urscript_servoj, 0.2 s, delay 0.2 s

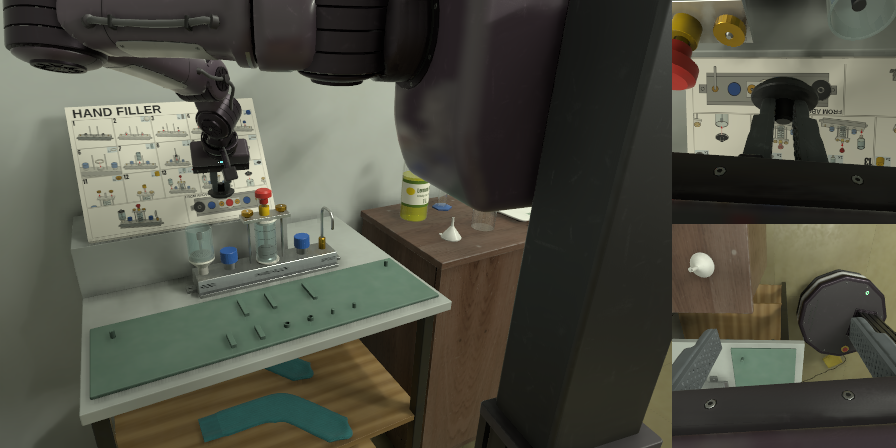R joints 152 58 -147 115 -79 26 -151, 419 -331 363, -1 0 -100, -96 -26 1, 110. L joints 95 72 -111 108 -43 -24 -61, 568 333 230, 59 1 -81, -2 100 0, 14. Torso joints 842. Camera -404 382 531, 88 -28 -39, -31 -95 1
servoj([2.6520, 1.0131, -2.5571, 2.0065, -1.3713, 0.4527, -2.6346]) # right
rq_move(0) # right
servoj([1.6646, 1.2529, -1.9457, 1.8923, -0.7490, -0.4157, -1.0603]) # left
rq_move(222) # left
set_torso([0.842])

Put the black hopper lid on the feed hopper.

servoj([2.6484, 1.0099, -2.5569, 2.0027, -1.3693, 0.4529, -2.6356]) # right
servoj([1.5853, 1.4278, -1.9888, 1.9216, -0.6029, -0.4177, -1.2012]) # left
rq_move(244) # left
